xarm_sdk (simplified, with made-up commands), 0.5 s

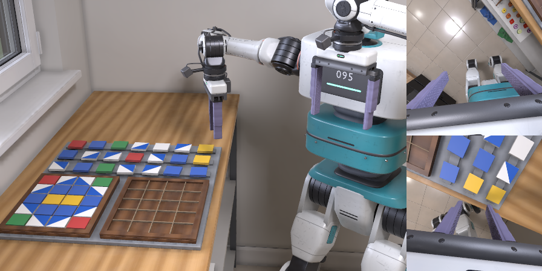R 264 -349 113, 0 1 -100, -61 -79 -1, 57. L 295 79 283, 0 0 -100, 0 -100 0, 128. Base. Camera 1394 681 787, -66 -63 -41, -68 73 -2
right.set_servo_cartesian([263.9, -348.6, 113.4, -179.6, 0.5, -37.6])
right.set_gripper_position(377)
left.set_servo_cartesian([294.7, 79.0, 283.1, 179.8, 0.1, 0.1])
left.set_gripper_position(850)
base.move(0.0, 0.0, 0.0)

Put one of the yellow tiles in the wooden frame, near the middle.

right.set_servo_cartesian([241.9, -408.8, 56.4, -180.1, -0.1, -52.4])
left.set_servo_cartesian([294.8, 79.2, 283.1, 179.9, 0.0, 0.1])
